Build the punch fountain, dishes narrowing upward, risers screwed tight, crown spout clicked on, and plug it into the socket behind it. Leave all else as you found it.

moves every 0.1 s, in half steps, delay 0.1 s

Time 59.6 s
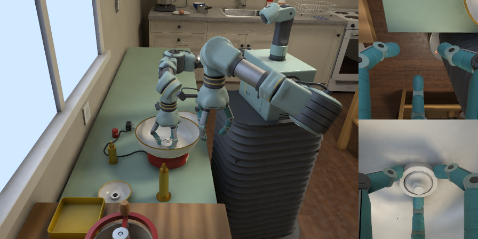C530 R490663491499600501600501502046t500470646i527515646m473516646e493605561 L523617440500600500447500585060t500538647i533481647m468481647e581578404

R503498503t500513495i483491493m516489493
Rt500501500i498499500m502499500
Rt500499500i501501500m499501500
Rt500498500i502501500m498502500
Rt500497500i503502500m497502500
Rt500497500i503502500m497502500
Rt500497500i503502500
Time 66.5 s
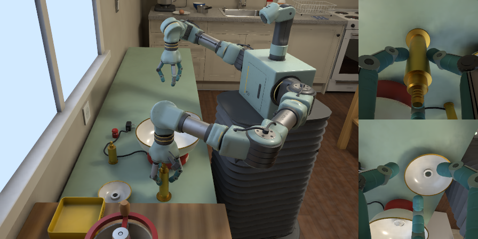C530 R489632573501600500597500475059t500462646i532519646m467519646e505589639 L489661436500600500443500418029t500522647i520489647m480488647e555609410

Lt500487494i485508492m515508492
Lt500484493i481510490m519511490
hold
Li483510491
hold
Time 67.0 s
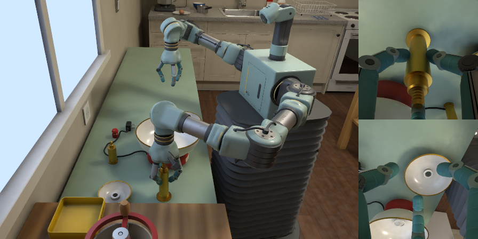C530 R489632573501600500597500475059t500462646i532519646m467519646e505589639 L489661436500600500443500418026t500520646i518489646m481489646e555609410

hold
L501470502500492500500
L503440505500480500500
L501396513500460500500
L499366527500440500500
L495348546500422500500
L493348570500410500500
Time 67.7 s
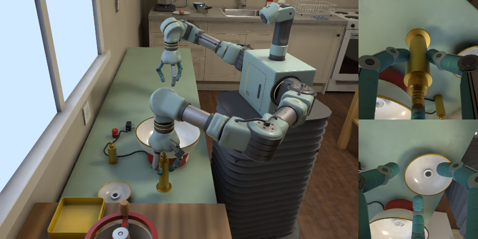C530 R489632573501600500597500475059t500462646i532519646m467519646e505589639 L489649437500600500459500409026t500520646i518489646m481489646e554602411

L493370601500402500500
L497400627500400500500
L503446649500398500500
L511484662500400500500
L514516664500402500500e428522573
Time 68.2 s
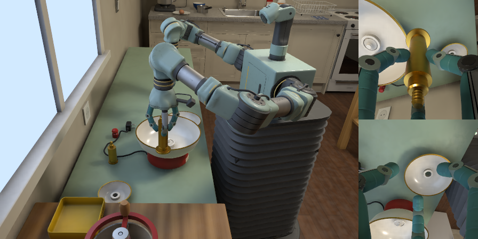C530 R489632573501600500597500475059t500462646i532519646m467519646e505589639 L488624460499600500530500405026t500520646i518489646m481489646e541590424

L516532659502410500500e432526574
L514540631502426500500e442528566
L511544602502444500500
L509544564502460500500
L505542536502474500500
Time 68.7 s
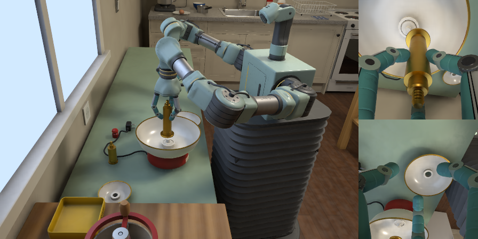C530 R489632573501600500597499475059t500462646i532519646m467519646e505589639 L490631488499600499575500433026t500520646i518489646m481489646e530596436

L504528516502484500500
hold
hold
L502500499
hold
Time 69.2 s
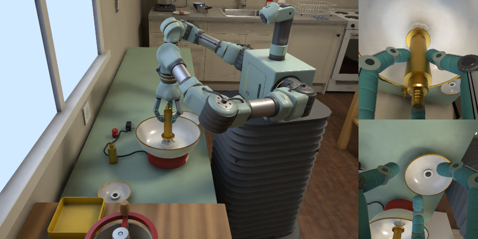C530 R489632573501600500597499475059t500462646i532519646m467519646e505589639 L490636492499600500581501441026t500520646i518489646m481489646e529600437

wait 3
L503498497
hold
L503498497
hold
hold
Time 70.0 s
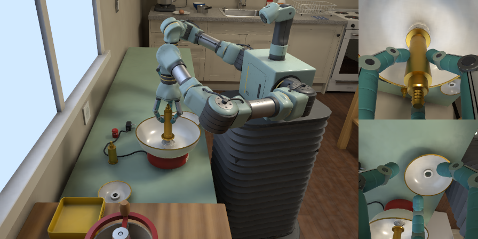C530 R489632573501600500597499475059t500462646i532519646m467519646e505589639 L490637491499600500581501441026t500520646i518489646m481489646e529600437

L502500499
L502504499
L502508499498500500500
L502510499
L502510499
L502510499
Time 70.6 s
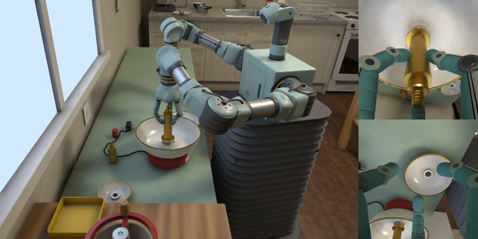C530 R489632573501600500597499475059t500462646i532519646m467519646e505589639 L490639491500600499581500441026t500520646i518489646m481489646e529601437

L502510499
L504512499
L504510499
L502496499i483511490
hold
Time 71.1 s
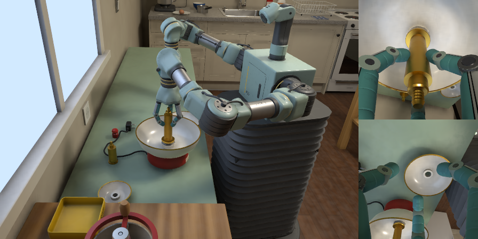C530 R489632573500600500597500475059t500462646i532519646m467519646e505589639 L490640491499600499581500441026t500520646i518490646m482489646e529603437

hold
hold
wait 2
L503498497500520500500
L503498497500542500500
L503498497500574500500
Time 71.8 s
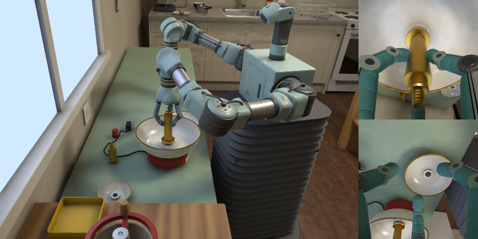C530 R489632573501600500597499475059t500462646i532519646m467519646e505589639 L490640491500600499578500437026t500520646i519490646m482489646e529602437

L501498496500600500500
L503498497500626500500
L503498497502644500500
L503498497502654500500
L501498496500658502500
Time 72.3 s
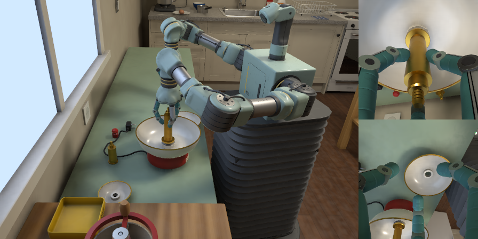C530 R489632573501600500597499475059t500462646i532519646m467519646e505589639 L490640491499600500513500401026t500520646i518490646m482489646e531597435

L501498496500658502500
L501498496500660502500
L501498496500660500500e506478500
L501498496500660500500
L501498496500658502500
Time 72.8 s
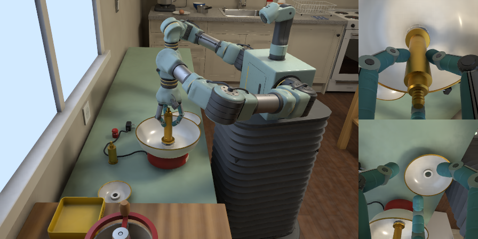C530 R489632573501600500597499475059t500462646i532519646m467519646e505589639 L490640491499600501424500435026t500520646i518489646m481489646e533591435

L501498496500658502500
L501498496500660502500
L501498496500660502500
L500498498500660502500
L500498498500660502500t500486494i484511492m520510489
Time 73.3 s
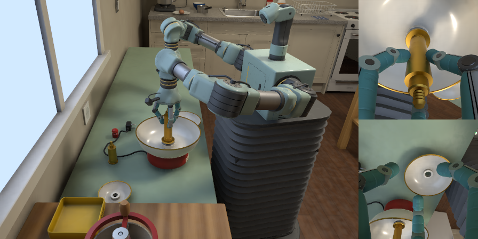C530 R489632573501600500597499475059t500462646i532519646m467519646e505589639 L490641491500600501412499548026t500520646i517489645m481490646e534585435

L502498499500660500500
L502498499500658502500
L500498498500658502500
L502498499500658502500
L502498499500660502500
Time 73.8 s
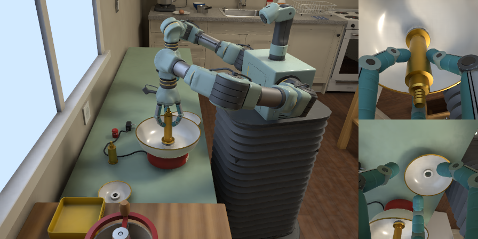C530 R489632573501600500597499475059t500462646i532519646m467519646e505589639 L490641491501600501503499600026t500521646i518490646m481490646e535581436

L503498497500660502500
L503498497500660502500
L503498497498656500500
L502498499498638501500
L502498499500612500500
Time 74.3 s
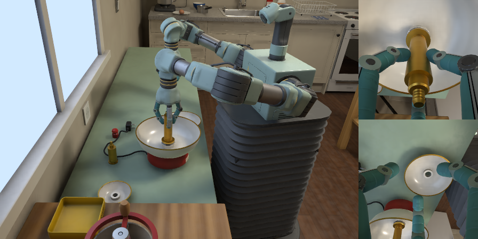C530 R489632573501600500597499475059t500462646i532519646m467519646e505589639 L490641491501600500590500543026t500521646i518490646m482490646e536577438

L503498497500572500500
L501498496500538500500
hold
Lm518510490
hold
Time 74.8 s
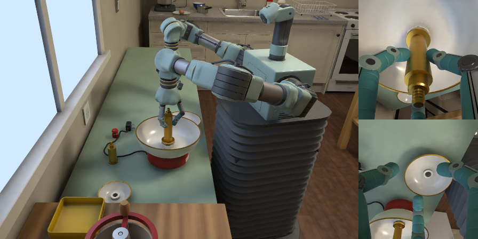C530 R489632573501600500597499475059t500462646i532519646m467519646e505589639 L490641491501600500600499503026t500521646i519490646m482489646e536576438

hold
Lt500493497i491505496m509506496
L500498498500496502500t500499500i499500500m501500500
L502498499500490502500t500502500i501499500m499499500
L502498499500482500500t500502500i502499500m498498500
L502498499500462500500t500503500i503498500m497498500
L502498499500438500500t500503500e494514499
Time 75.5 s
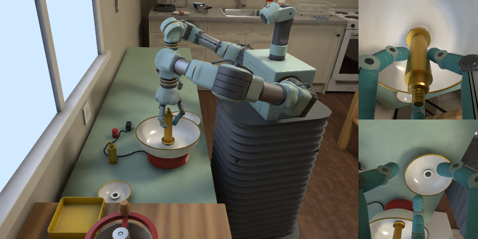C530 R489632573501600500597499475059t500462646i532519646m467519646e505589639 L490641491500600500600500509031t500524646i521489647m480488646e536577438

L502498499500406500500
L502498499500378500500i502499500
L504498499500360500500t500501500i501499500m499500500
L502498499500350502500t500501500i501499500m499500500
L502498499500348502500
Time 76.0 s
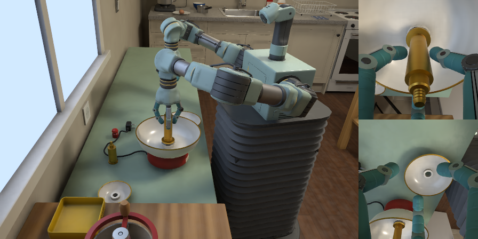C530 R489632573501600500597499475059t500462646i532519646m467519646e505589639 L490641491501600500568500573037t500527647i524487647m478487646e535579437

L502498499500346502500i500499500m499499500
L502498499500348500500
L504498499500348500500
L502498499500348500500e490526498
L502498499500346502500
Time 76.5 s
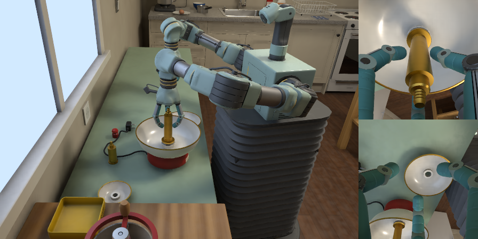C530 R489632573501600500597499475059t500462646i532519646m467519646e505589639 L490641491500600500470500595038t500527647i523486647m477486646e534582436

L502498499500346502500
L502498499500346502500
L504498501500348500500
L504498499500348500500
L502498500502348500500
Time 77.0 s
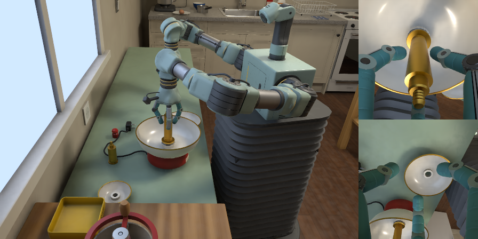C530 R489632573501600500597499475059t500462646i532519646m467519646e505589640 L490641491500600500402500520038t500527647i523486647m477486646e533587436

L502498499501346502500e489534501
L502498499500346502500
L502498499500346500500
L502496500500348500500
L502496500502348500500
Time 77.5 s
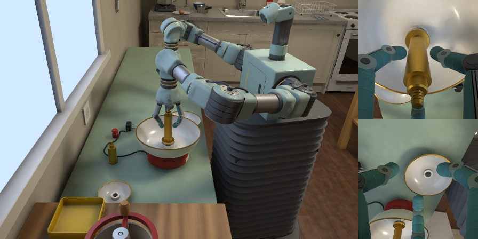C530 R489632573501600500597499475059t500462646i532519646m467519646e505589640 L490641491500600500427500431038t500527647i523486647m477486646e532592435

L502498500500348500500
L502498499500346500500
L502498499500346500500
L502498499502350500500e487542509
L502498499502368500500
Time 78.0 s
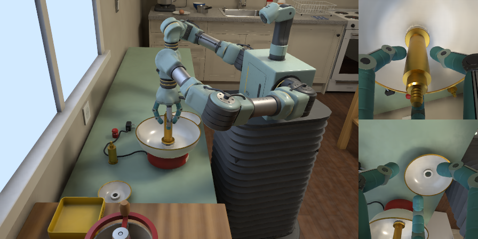C530 R489632573501600500597499475059t500462646i532519646m467519646e505589639 L490641491500600500524500403038t500527647i523486647m477486646e530598436

L502498499500392500500
L502498499500430500500
hold
hold
hold
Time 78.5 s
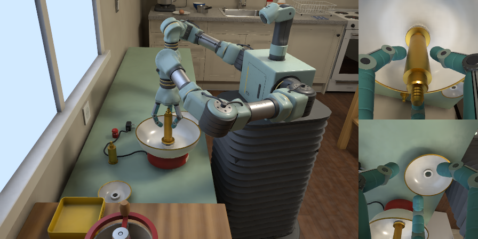C530 R489632573501600500597499475059t500462646i532519646m467519646e505589639 L490641491500600500581500441038t500527647i523486647m477486646e529603437

hold
hold
L504498501500506502500t500495500i496503500m504503500
L502498500500514502500
L502498500500532500500t500495500i496503500
L502498500500552500500i495502500m504502500
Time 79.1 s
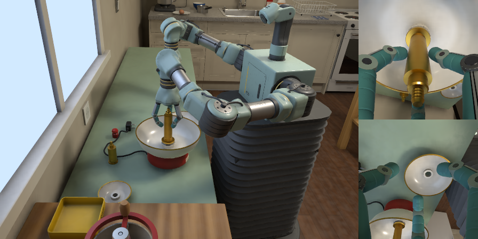C530 R489632573501600500597499475059t500462646i532519646m467519646e505589639 L490641491499600500580500440033t500524647i521488647m479488647e529603437

L502498500500586500500t500500499i500500499m504502500
L502498500500618500500m504502500
L502498500500640500500t500496499i496504498m503501499
L503498503500650500500t500490497i488508495m509505495
L503498503500652500500t500486495i482512492m515508492
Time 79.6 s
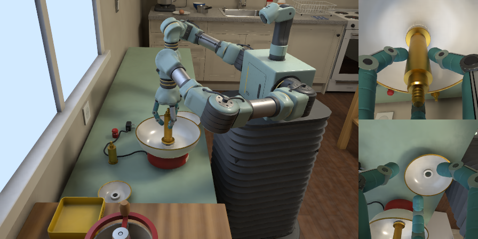C530 R489632573501600500597499475059t500462646i532519646m467519646e505589639 L490641491500600500522500402029t500523646i520488646m482490647e530597436

L503498503500654500500t500486494i482512491m516508491
L504498501500654502500t500485493i481512490m517508491
L504498501500654502500t500484493i481513489m518508490
L506498501500654502500e504480501
L506496501500654500500t500486494i483512491m516506492
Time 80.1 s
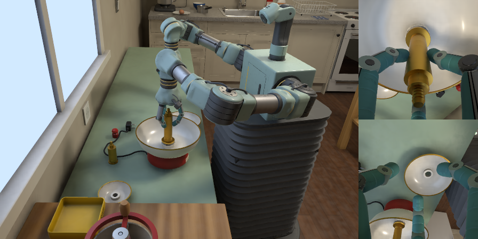C530 R489632573501600500597500475059t500462646i532519646m467519646e505589639 L490641492500600500433500426026t500522646i518488646m483491646e532592436

L506496501500654500500t500485493i481513489m518507490
L506496500500654500500
L506496500500654500500
L506496500500654500500i481513490
L506496500500654500500
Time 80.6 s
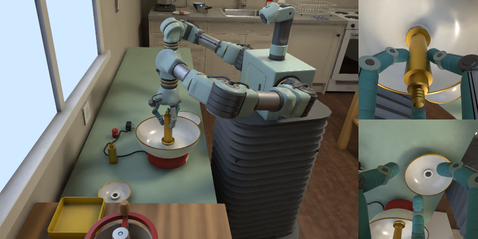C530 R489632573501600500597499475059t500462646i532519646m467519646e505589639 L490641492500600500403500523026t500522646i518488646m483491646e533587436

L504496499500654500500
L505496497500656500500
L505496497500656500500
L505496497500654500500
L503498497500654500500
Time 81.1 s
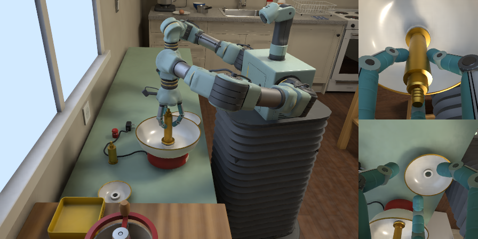C530 R489632573501600500597499475059t500462646i532519646m467519646e505589640 L491641491500600500485500599026t500521646i519488647m483491646e535581436

L503496497500654500500
L502496499500654500500
L500496498500654500500t500485494i481514489
L500496498500650500500
L500496498498634500500
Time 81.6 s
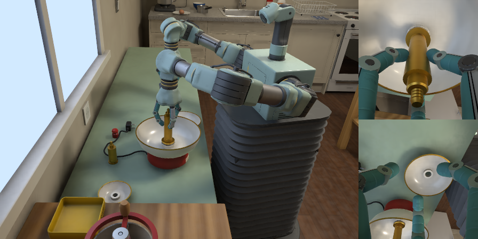C530 R489632573501600500597499475059t500462646i532519646m467519646e505589640 L490641491500600500579500561026t500521646i519488647m483490646e536578437

L500496498498610500500t500490496i487512493m513504494
L502496499500572500500
L502496499500538500500i486512493
hold
hold
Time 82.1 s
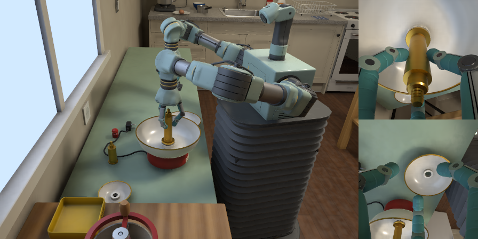C530 R489632573501600500597499475059t500462646i532519646m467519646e505589640 L490641491500600500600500505026t500521646i519488647m483490646e536577437

hold
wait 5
L504496499500498500500t500495498i492506496m506502497
L504496499500496500500t500499500i499500500m501500500
L504496499500490500500t500502500i501499500m499499500
L504496499500484500500t500503500i502499500m498499500
